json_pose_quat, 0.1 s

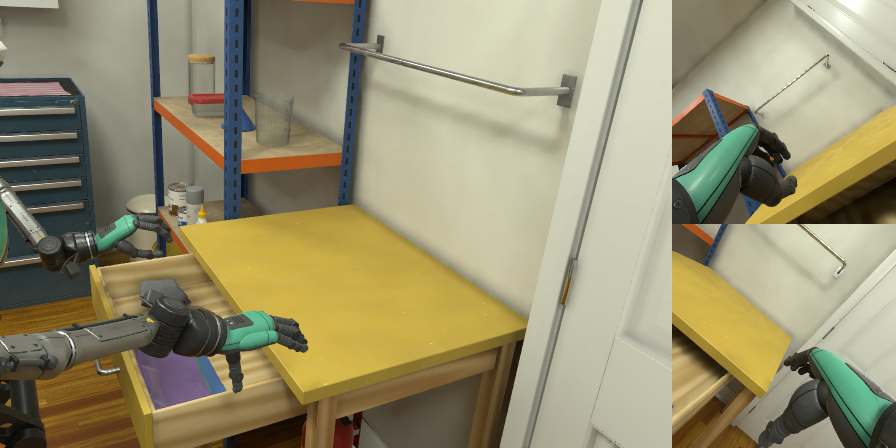R 466 -283 940, 41 8 -91, 90 16 42, 96, tips 15 -10 124, 21 104 125, 4 105 126, -13 105 122, -27 100 105. L 423 215 935, 87 -4 -49, -49 2 -87, 25, tips 15 -28 124, 21 -67 125, 4 -69 125, -13 -67 122, -28 -70 109. Base. Camera 140 -1018 1515, 47 80 -38, 87 -48 7
{"right": {"position": [0.466, -0.283, 0.940], "rotation": [0.135, 0.626, 0.750, 0.164], "gripper": 0.096, "thumb": [0.015, -0.010, 0.124], "index": [0.021, 0.104, 0.125], "middle": [0.004, 0.105, 0.126], "ring": [-0.013, 0.105, 0.122], "little": [-0.027, 0.100, 0.105]}, "left": {"position": [0.423, 0.215, 0.935], "rotation": [0.348, -0.597, 0.623, -0.366], "gripper": 0.025, "thumb": [0.015, -0.028, 0.124], "index": [0.021, -0.067, 0.125], "middle": [0.004, -0.069, 0.125], "ring": [-0.013, -0.067, 0.122], "little": [-0.028, -0.070, 0.109]}, "base": [0.000, 0.000, 0.000]}

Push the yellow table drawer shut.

{"right": {"position": [0.465, -0.282, 0.940], "rotation": [0.136, 0.626, 0.750, 0.164], "middle": [0.004, 0.104, 0.126], "little": [-0.028, 0.103, 0.102]}, "left": {"position": [0.402, 0.229, 0.931], "rotation": [0.373, -0.589, 0.604, -0.386], "gripper": 0.016, "thumb": [0.015, -0.030, 0.124], "index": [0.021, -0.063, 0.125], "middle": [0.004, -0.059, 0.125], "ring": [-0.013, -0.061, 0.122], "little": [-0.028, -0.065, 0.109]}}
